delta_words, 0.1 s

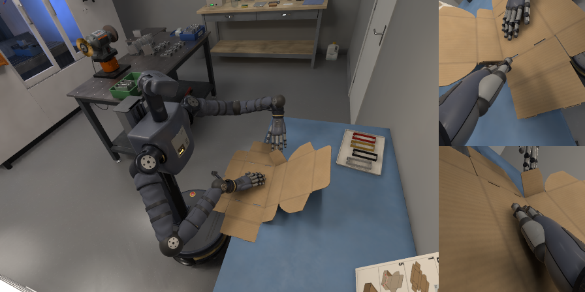R 25 1005 743, 27 95 14, 83 -30 48, 29, tips 55 104 74, 27 143 96, 4 154 101, -17 145 97, -40 123 85. L 204 903 991, 3 99 14, 15 -14 98, 28, tips 55 -104 74, 26 -141 100, 4 -153 102, -17 -145 97, -39 -118 91. Base. Camera 1783, -8 67 73, 99 12 0

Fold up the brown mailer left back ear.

R left 2 down 12 near 4 tipnear 1 cw 1 tipleft 3 close 15t500500500i498495505m499483516r501498502l500500500 L left 29 up 17 near 14 tipaway 8 ccw 5 open 1t501500500i502496494m500499500l499495494 B500500500
